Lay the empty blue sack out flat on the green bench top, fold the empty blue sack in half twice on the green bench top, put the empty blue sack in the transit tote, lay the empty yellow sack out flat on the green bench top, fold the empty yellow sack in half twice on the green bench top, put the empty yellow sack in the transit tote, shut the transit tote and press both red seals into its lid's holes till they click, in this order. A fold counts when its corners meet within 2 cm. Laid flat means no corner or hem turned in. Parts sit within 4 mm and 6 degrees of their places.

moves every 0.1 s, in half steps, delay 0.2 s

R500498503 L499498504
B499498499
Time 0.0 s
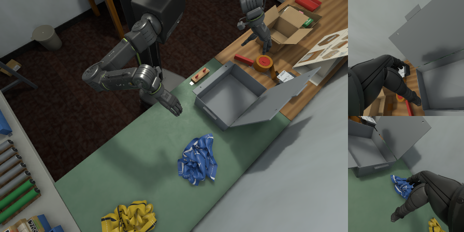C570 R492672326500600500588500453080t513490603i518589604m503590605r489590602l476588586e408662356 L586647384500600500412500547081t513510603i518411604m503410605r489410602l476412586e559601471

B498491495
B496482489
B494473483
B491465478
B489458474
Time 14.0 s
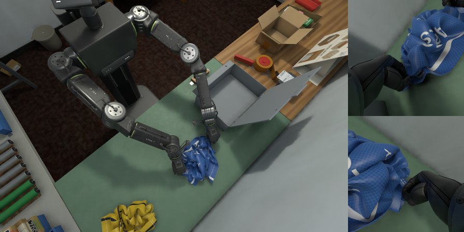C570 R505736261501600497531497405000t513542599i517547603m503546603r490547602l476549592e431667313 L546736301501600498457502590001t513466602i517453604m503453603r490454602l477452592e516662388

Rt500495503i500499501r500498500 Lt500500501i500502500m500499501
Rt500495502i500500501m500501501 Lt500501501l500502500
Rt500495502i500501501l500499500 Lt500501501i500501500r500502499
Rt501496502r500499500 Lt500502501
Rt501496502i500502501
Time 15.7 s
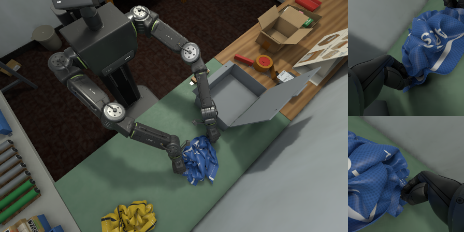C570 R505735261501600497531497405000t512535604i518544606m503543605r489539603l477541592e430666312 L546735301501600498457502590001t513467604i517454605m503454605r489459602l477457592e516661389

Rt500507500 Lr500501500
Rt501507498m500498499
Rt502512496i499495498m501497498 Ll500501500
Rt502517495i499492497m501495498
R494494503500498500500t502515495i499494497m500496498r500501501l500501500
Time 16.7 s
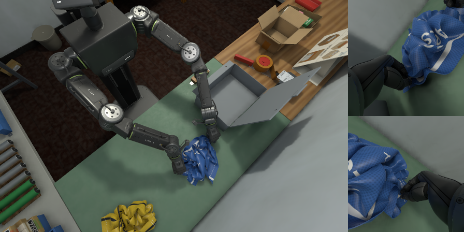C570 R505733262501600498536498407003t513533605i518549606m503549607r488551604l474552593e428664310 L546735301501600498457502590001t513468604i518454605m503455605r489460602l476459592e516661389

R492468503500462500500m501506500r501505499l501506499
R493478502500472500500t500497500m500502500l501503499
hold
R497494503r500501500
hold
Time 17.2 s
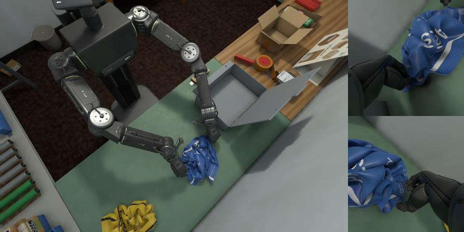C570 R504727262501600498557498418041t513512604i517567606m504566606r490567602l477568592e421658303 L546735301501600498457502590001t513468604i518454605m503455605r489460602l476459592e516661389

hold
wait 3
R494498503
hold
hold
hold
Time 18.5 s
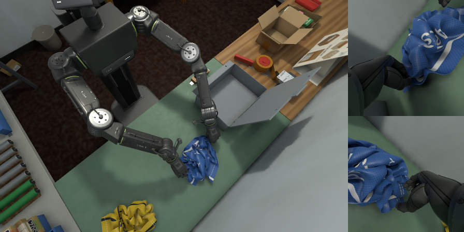C570 R505728261502600498564497423044t513511605i517568606m503567606r490568602l477570592e421659302 L546735301501600498457502590001t513468604i518454605m503455605r489460602l476459592e516661389

R511530494499470496500
R506536497
R500538500
R496530501
R497516503
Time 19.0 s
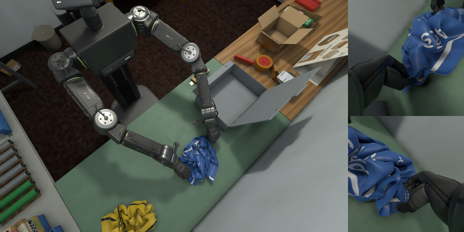C570 R508734259504600498579496438045t513510605i517569606m503568606r490569602l477571592e423667305 L546735301501600498457502590001t513468604i518454605m503455605r489460602l476459592e516661389

hold
hold
hold
Ri500500499
hold
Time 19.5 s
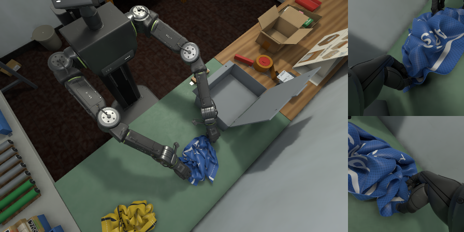C570 R508735259504600498579496439046t512510604i517569606m503568606r490569602l477571592e425669308 L546735301501600498457502590001t513468604i518454606m503455605r489460602l476459592e516662389

Rt501506501i500496500m500494500r500494500l500494500
R496508501t500511500i500490500m500488499r500489500l500488500
Rt500512500i500488500m500487499r500488500l500488500
Ri500488500m500489500r500488500l500488500
Rt501511500i500495500m500495500r500495500l500495500
Rt501509500i500495500m500497500r500496500l500496500
R497508503499500499500t501505499i500496499m500498499r500495500l500495500
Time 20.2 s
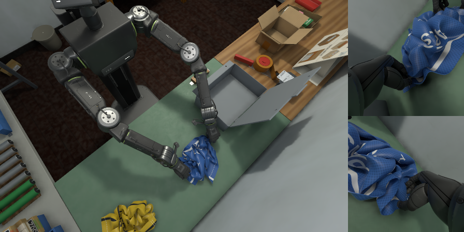C570 R508735259504600498579496439026t512518605i517558605m503555605r490556602l477558592e425669308 L546735301501600498457502590001t513468604i518454606m503455605r489460602l476459592e516662389

Rt502516495i500488497m500493498r500493500l500493500
R496508504499500499500t504526489i500483494m500490497r500493500l500493500
Rt504525488i499484494m501491497
Rt503518492i499488496r500497500
Rt502513494i499491497m501494498r500498500l500498500
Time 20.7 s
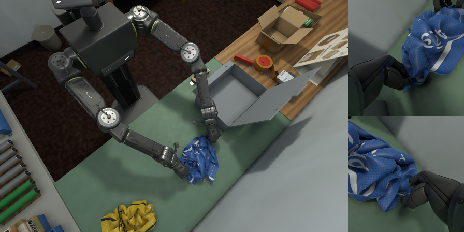C570 R508736259505600497579495439002t513533602i518548604m503548604r490548602l476549592e425670308 L546735301501600498457502590001t513468604i518454605m503455605r489460602l476459592e516662389

Rt502509497i500492498m500495499r500498500
R494504503500500500500t501506498i500493498r500497500l500497500
Rt501502500i500495499m499497500
Rt500500501i500496500r500497500
Rt500499501i500497500m500498500l501499500
Rt500498501i500498500l501499500
Rr500498499l500498500
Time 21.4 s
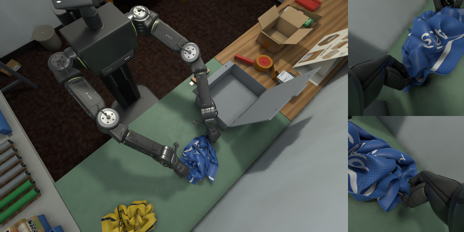C570 R508736259505600497579494439001t513533602i517547604m503546605r489543603l476544592e424669307 L546735301501600498457502590001t513468604i518454605m503455605r489460602l476459592e516662389

Rt500498501i500499500
Rl500499500
hold
R493502504t500504499i500496499m500497499
R493500504t501507498i500495498m500496499
R493496504
Ri500495498r500499500l500499500
R496494504
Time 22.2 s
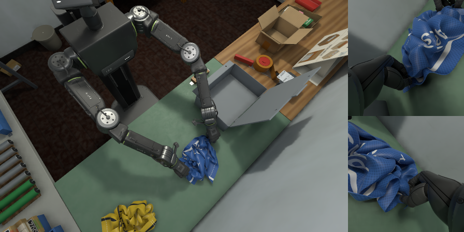C570 R508735259505600497579494439002t513531603i518546605m503545605r489541602l477542592e424669307 L546735301501600498457502590001t513468604i518454605m503455605r489460602l476459592e516662389

hold
hold
Rt500507498i499494498
hold
Rm500496499r500499500
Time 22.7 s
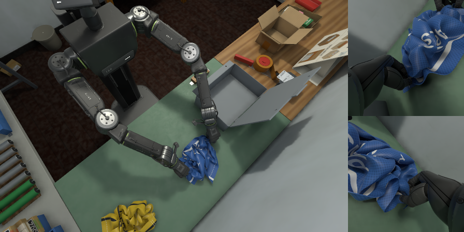C570 R508735259505600497579494439001t513531603i518546605m503544605r489540602l477541592e423668306 L546735301501600498457502590001t513468604i518455605m503455605r489460602l476459592e516661389

hold
Rt501508498
R494498506r500498500l500499500
Ri500494498
hold
Ri500493498m501496498r501499499
Rt500509497
hold
Rt500509497
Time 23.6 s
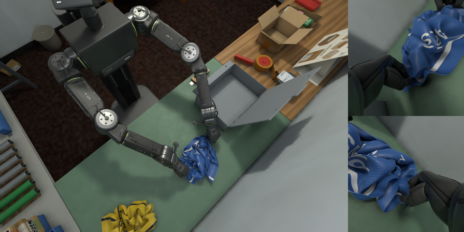C570 R508735259505600497579494439001t513531604i518546605m503544606r489539603l477540592e423668306 L546735301501600498457502590001t513468604i518455605m503455605r489460602l476459592e516661389

R494494503m500496498 L497494503
R494484503e503484503 L497484503e497492497
R494466503e504468504 L497466503e497474497
R496446504e504450504 L496448504e497454497
R496430504e501440501 L496432504e499442499
R496426504e500436500 L496428504e499438499
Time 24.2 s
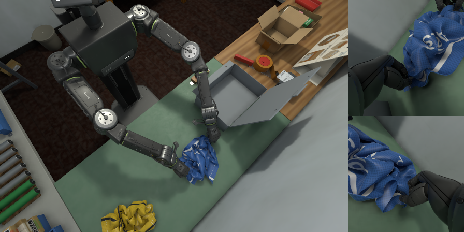C570 R508732259505600497579494439001t513531604i518545606m504543606r490539602l477540592e423666305 L547732301501600498457502590001t513468604i518454605m503455605r489460602l476459592e516660389

R496430504e500440500 L497430503e499442499
R496438504e501444501 L497438503e497446497
R496444504e503450503 L497444503e497452497
R496446504e504454504 L496446501e497454497
R496454504e506460508 L496454501e494460494
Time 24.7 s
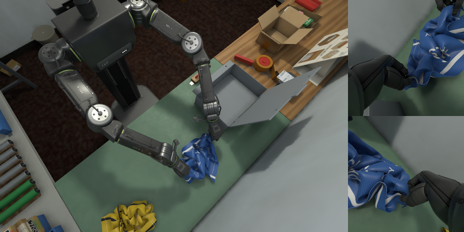C570 R508719259505600497579494439001t513531604i518545606m504543606r490539602l477540592e422653305 L547720301501600498457502590001t513468604i518454606m503455605r489460602l476459592e517647389

R496468504e509472511 L494468503e493472493
Re507486513
hold
L497496503
hold
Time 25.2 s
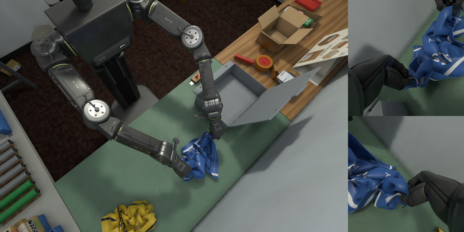C570 R508712259505600497579494439001t513531604i518545606m504543606r490539602l477540592e423645305 L546713301501600498457502590001t513468604i518454606m503455605r489460602l476459592e516639389

hold
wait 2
B499493499
B496479497
B494466495
B493462494
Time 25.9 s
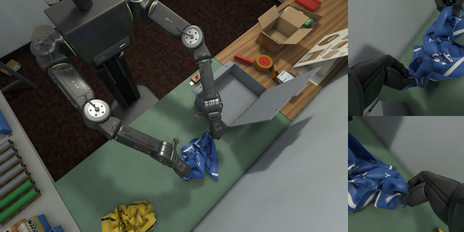C570 R508712259505600497579494439001t513531604i518545606m504543606r490539602l477540592e422645305 L546713300501600498457502590001t513468604i518454606m503455605r489460602l476459592e516639388

B495470494
B497484497
hold
hold
hold
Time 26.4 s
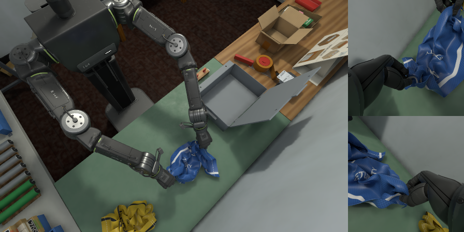C570 R490712248506600497578494437001t513531604i518545606m504543606r490539602l477540592e407645297 L529712289502600499459502591001t513468604i518454606m503455605r489460602l476459592e502639379

hold
hold
hold
hold
hold
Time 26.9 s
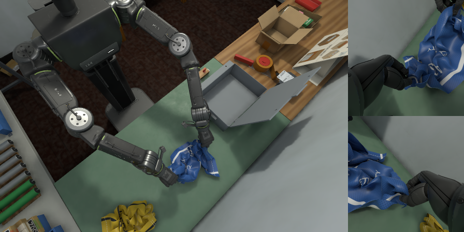C570 R492712250505600497578494438001t513531604i518545606m504543606r490539602l477540592e408645297 L531713290501600498459502591001t513468604i518454606m503455605r489460602l476459592e503639379

hold
hold
hold
R470462505503504503500 L493462519503494503500
R445430505506508506500 L494428535506488503500
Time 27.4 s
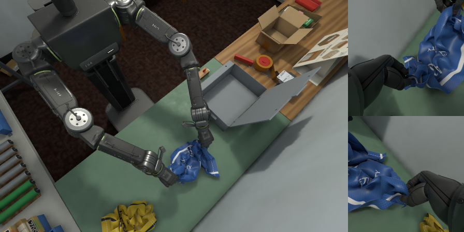C570 R492712250505600497578494438001t513531604i518545606m504543606r490539602l477540592e408645297 L531713290501600498459502591001t513468604i518454606m503455605r489460602l476459592e503639379

R422398506509512508500 L492398548509482506500
R412388507510514510500 L490388554509480506500e529408545
R412384507510514513500e420410456 L491384555510480507500e521410545
R414386506510514513500e424418469 L491386555510480507500
R417386506510512513500e426418479 L494386555511480508500
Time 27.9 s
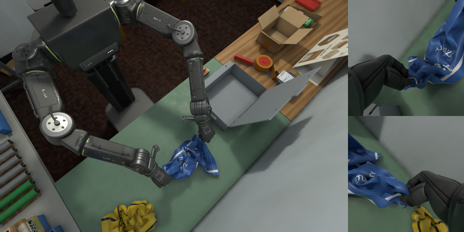C570 R483700250501600500575499433001t513531604i518545606m504543606r490539602l477540592e396633288 L531701296499600501452499588000t513468604i518454606m503455605r489460602l476459592e508627385

R415388507512514511500 L493388557513480507500
R413390513512514511500 L487388560513480507500
R407394521513514512500 L477392567513480507500
R402402533513510512500 L466402576511486508500
R399410544513504512500 L456412586513492510500e503444566
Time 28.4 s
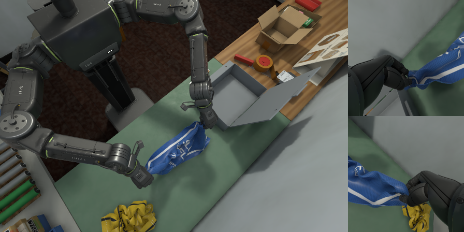C570 R467679251495600506568508427001t513531604i518545606m504543605r490539602l477540592e380617283 L530679307494600507441491580000t513468604i518454606m503455605r489460602l476459592e510611395

R396422556513502512500 L447422593514496511500e501448574
R396430564513500512500 L438430599514498511500e500454578
R397438570513500512500e414466511 L433438602514500511500e499462579
R397440573513498512500e415458519 L431440603513500512500e497470581
R395442574513498512500e417450526 L430442605513500512500e494474581
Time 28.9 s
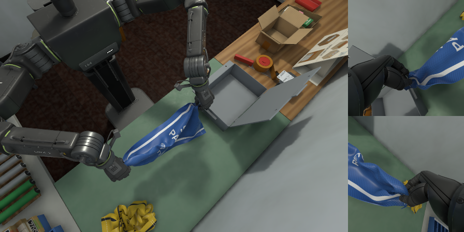C570 R447662260489598514563518425001t513530604i518545606m504543605r490539602l477540592e362608283 L521662323488598514436481575000t513468604i518454606m503455605r489460602l476459592e511599409

R395440574513500512500e417450531 L430442605513500512500
R395442574513500512500e420452537 L430442605514502511500
R401444571513500512500e423468534 L434446600514502511500
R426460554e445482525 L452460573
L472476543
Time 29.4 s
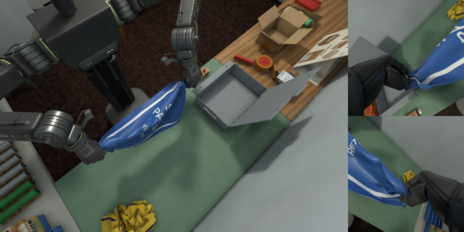C570 R429652273483596521562527426001t513530604i518545606m504543605r490539602l477540592e344599288 L509651341482596521437473573000t513468604i518454606m503455605r489460602l476459592e511594427

hold
hold
hold
hold
L496498504
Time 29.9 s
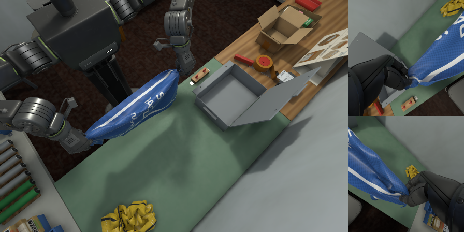C570 R418646281479594526561533428001t513530604i518545606m504543605r490539602l477540592e337597291 L502645352478594526439466572000t513468604i518454606m503455605r489460602l476459592e510593433

hold
L497498506
hold
hold
hold
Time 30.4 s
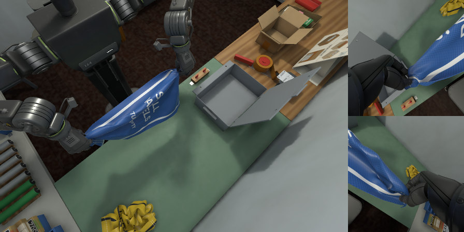C570 R418646281478594526561534428001t513530604i518545606m504543605r490539602l477540592e337597291 L502645353478594526439466572000t513468604i518454606m503455605r489460602l476459592e510593434

R497498503
hold
hold
hold
hold
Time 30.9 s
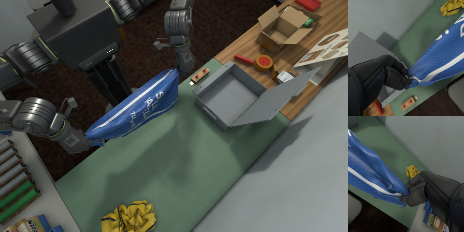C570 R418646281478594526561534428001t513530604i518545606m504543605r490539602l477540592e337597291 L502645353478594526439466572000t513468604i518454606m503455605r489460602l476459592e510593434

hold
hold
hold
hold
hold
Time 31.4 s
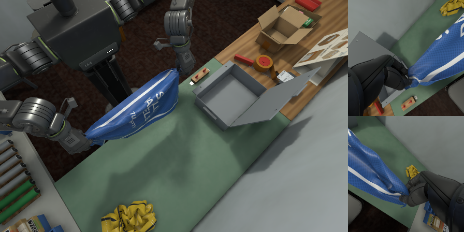C570 R418646281478594526561534428001t513530604i518545606m504543605r490539602l477540592e337597291 L502645353478594526439466572000t513468604i518454606m503455605r489460602l476459592e510593434

hold
hold
hold
hold
R468508530506500506500e482494510 L470510534506498506500e492490517
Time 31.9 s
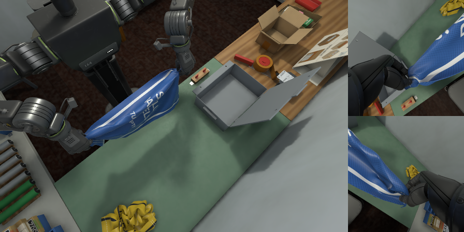C570 R418646281478594526561534428001t513530604i518545606m504543605r490539602l477540592e337597291 L502645353478594526439466572000t513468604i518454606m503455605r489460602l476459592e510593434

R437518559512498511500e459502516 L439520566512498511500e489492537
R411526584517498514500e440512519 L414528595516498515500e488502550
R401530594520498517500e435516524 L404532605517498517500e495514554
R405544589522498518500e442516522 L407544602522498518500
R417562581522498521500e455520515 L417564592523498519500
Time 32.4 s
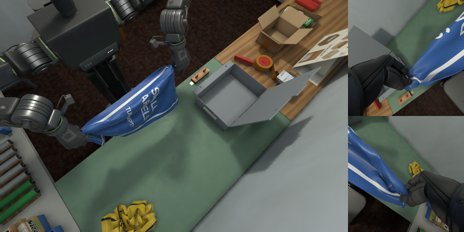C570 R411648288474592530560539430001t513530604i518545606m504543605r490539602l477540592e332597293 L495648360474592530440460570000t513468604i518454606m503455605r489460602l476459592e508592439

R442592558522498521500 L442594566523498519500
R467618532520498519500 L468618539522498518500
R493634504517498517500 L496634507516498515500
R514636483e553532459 L517636483510500510500
R537622458499500499500e556548457 L539622457499500499500e530550437
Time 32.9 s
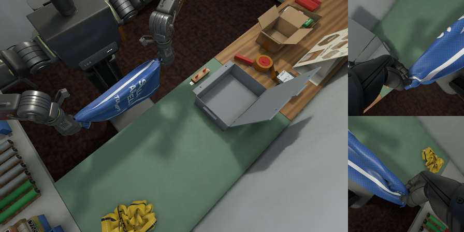C570 R396661302463583542555555437001t513530604i518545606m504543605r490539602l477540592e324602295 L481661377463583542445445562000t513468604i518454606m503455605r489460602l476459592e510598444

R555604440487500488500e550562459 L557604438487500488500e529560444
R571588424478500479500e546570464 L569588425477500481500e526570453
R578580417474500475500e542572468 L578580417473500476500e522570457
R582576412473502474500e546566472 L582576412471500475500e518572459
R583574411473502474500 L585574409471500475500e513562454
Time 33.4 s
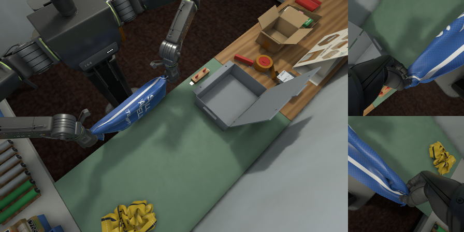C570 R403685294463583541555556438001t513530604i518545606m504543605r490539602l477540592e335611287 L488685368464583542445444562000t513468604i518454606m503455605r489460602l476459592e516608432

R583572408471502472500 L585572409470500474500
R583568408470500471500 L585570409468500472500
R583568408467500468500 L585568409467498471500
R583566408467500468500 L583566408466498470500
R585568407467500468500e566548489 L585566407466500470500
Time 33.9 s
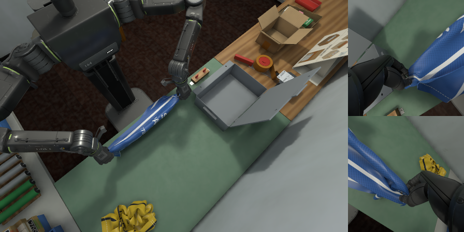C570 R420700275477594526562535429001t513530604i518545606m504543605r490539602l477540592e345621282 L505700350478594526438466571000t513468604i518454606m503455605r489460602l476459592e518620423

R586566408466500470500 L585566407466500470500
R586568408466500470500 L586568408466500470500
R586566408466500470500 L586568408466500470500e483572434
R583568408467500468500 L586568408466500470500
R580570411468500469500 L582568409467500471500
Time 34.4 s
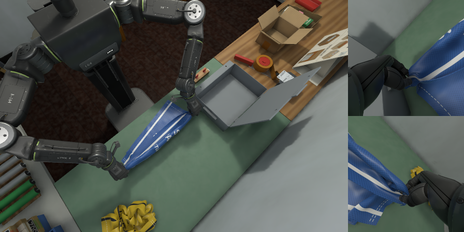C570 R437714256496600505566507425001t513531604i518545606m504543605r490539602l477540592e358631280 L522714331496600505434494575000t513467604i518454606m503455605r489460602l476459592e518631412

R572576419476502476500 L574574421474500478500
R561574434483502483500 L561572434483500483500
R539554457 L540554458
hold
R506508491
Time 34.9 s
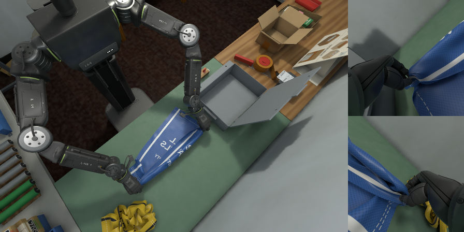C570 R453729238512598487565482426001t513531604i518545606m504543605r490539602l477540592e373648283 L538729313511598487435518574000t513467604i518454606m503455605r489460602l476459592e512647399

hold
hold
R500498500
hold
L500498500
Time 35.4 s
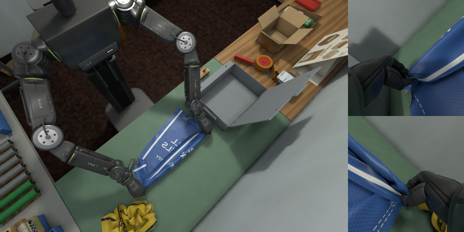C570 R455733235514598485564479426001t513531604i518545606m504543605r490539602l477540592e377653286 L540733310514598485436521574000t513467604i518454606m503455605r489460602l476459592e509652395

R500498500 L501498499
R501498499 L504498499
hold
R501498501
L499498501
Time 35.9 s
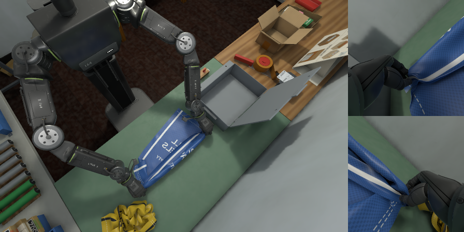C570 R456733235514598485564479426001t513531604i518545606m504543605r490539602l477540592e378653286 L541733309514598485435521573000t513467604i518454606m503455605r489460602l476459592e509652395

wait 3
R499498501i499494498m500497499r500501500l500501500 L499498501t501493498i499506498m501502499r500499500l500499500
Rt500500499i499503499m500505500r499508501l498508502 Lt500501500i500497500m500494501r500492501l498493501
R500496500t499487501i500516501m500516501r498523502l498519502 L500496500t500514501i500486500m500486501r499479501l499479501
R500492500t499481501i500520500m500520500r499525501l499524500 L500492500t500521501i500483500m500482500r500478500l500476500
R497472503503498503500t499481501i500516500m500515500r500521499l502522498 L497472503503500503500t500520501i500484500r500480499e507474496
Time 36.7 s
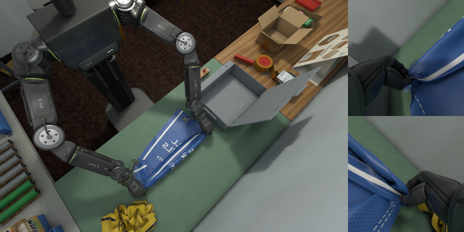C570 R456733234514598485564479426001t513531604i518546606m504544606r489541602l476542592e378653286 L541733309514598485436521574001t513467604i518454606m503454605r489458602l476457592e509652395

R489450512506498506500t500489500i500510499m500512499r502510498e493448482 L489450512506498506500i500489500m500489500r501489499e519452507
R472428532509500508500m500506499r501505499e466422472 L469428529509498508500t500505500m500494500l501494499e529428528
R452420556512500511500e441414471 L447420552512500511500e536420549
R432434585512500511500e420428476 L424434576512500511500r500499500e535430567
R417458606512500511500e409450485 L405458592512500511500e530452576
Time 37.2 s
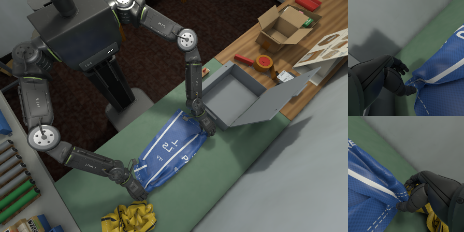C570 R455727235512598487565482426042t512511605i518567605m504566605r489567602l477569592e376647284 L540727310512598487435518574043t512489605i518434606m503433606r489433602l476433592e511646396

R410478616510500510500e408470492 L394480601510500510500e521472573
R407490619510500510500e409482499 L390492605510500510500e517484572
R406494621510500510500e414488503 L390496605510500510500e513488570
R406496621511500508500e418492507 L389496607510500510500e508498566
R406494621511500508500e421496510 L387496605510500510500e505500564
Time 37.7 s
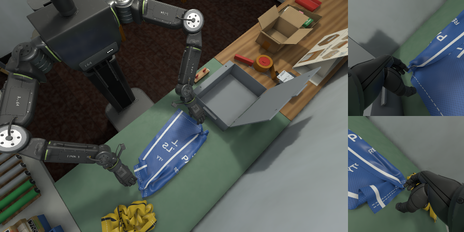C570 R441718254506600493566491425044t513511605i518567605m504567605r489568602l477569592e358637280 L523718327506600493434509574044t512489605i518433606m503432605r490432602l477430592e517636411

R410496616510498507500e428498514 L394496601509500508500e504500551
R434496586 L422498575507500507500e502502538
R461498549504500504500 Le500500517
R486500520503500503500 L482500516
hold
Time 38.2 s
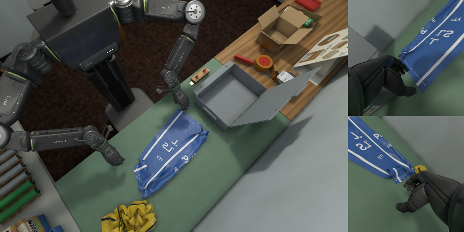C570 R423717277501600499566498425044t513511605i518567605m504567605r489568602l477569592e343636283 L502717347501600499433502575044t512489605i518433606m503432605r489432602l477430592e518636423

hold
R497498503
hold
hold
L497500503
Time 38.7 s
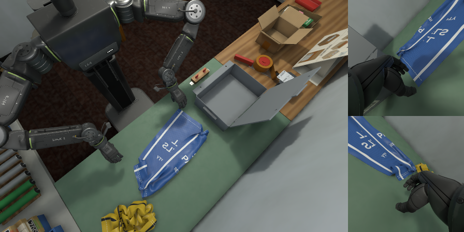C570 R422718279500600500566500425044t513511605i518567605m504567605r489568602l477569592e342636283 L500718349500600500433500575044t512489605i518433606m503432605r489432602l477430592e518636423

L497500503
hold
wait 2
R525514480500510500500t500503500i500499500r500498500l500498500 L503512491500496500500t500497500i500502500m500501500r500502500l500502500
R554528458500520500500t500508499i500496500m500498500 L507526479500492500500t500492499i499504499m500502499
R578540439500528500500t500503500i500499500m500500501 L509540467499488499500t500498500i500502500m500501500
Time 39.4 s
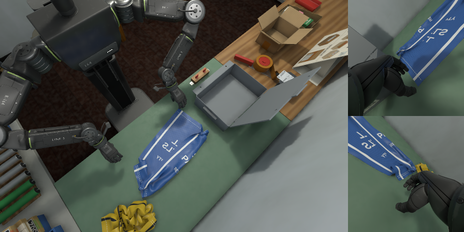C570 R422718279500600500566500425044t513511605i518567605m504567605r489568602l477569592e342636283 L500718349500600500433500575044t512489605i518433606m503432605r489432602l477430592e518636423

R591544432499530499500t500506499i500497500m500498500 L512546462499486499500m500501500
R592544430499532499500t500497500i500501500m500499500e613532498 L511546463499486499500i500499500
R589544433497532497500 L509544464499486499500m500501500
R577546443497528497500i500501500 L507544470499486499500
R563546452496522499500 L507546476e487530459
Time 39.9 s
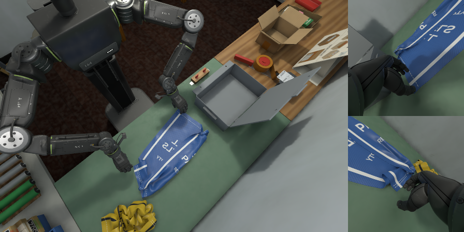C570 R435725268500600500553501415036t513517604i518565605m504566605r489566602l477568592e358641281 L502725343500600500428500570040t512486605i518435606m503434605r490434602l477432592e517641416

R539548471497514500500 L504548484499492499500e487530468
R521544484 L501544493e488526475
R507532496499504499500 L499532499
hold
hold
